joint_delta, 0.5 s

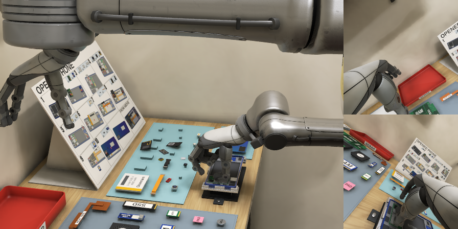R joints -26 15 -12 121 -7 -47 23, 404 -333 46, 18 -2 -98, 98 -11 18, 11, tips 16 31 124, 19 69 123, 6 47 80, -11 43 71. L joints 89 32 -83 85 -123 70 -101, 674 -26 309, 0 0 -100, -100 0 0, 104, tips 9 10 133, 25 -112 135, 6 -113 135, -11 -113 131. Torso joints 882. Base. Camera 195 876 736, 22 -89 -39, -97 -23 -2

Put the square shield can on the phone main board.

R499509501535505469502499t500502498i500500500m500500500r500500500 L500500500501500500501500 B500500500
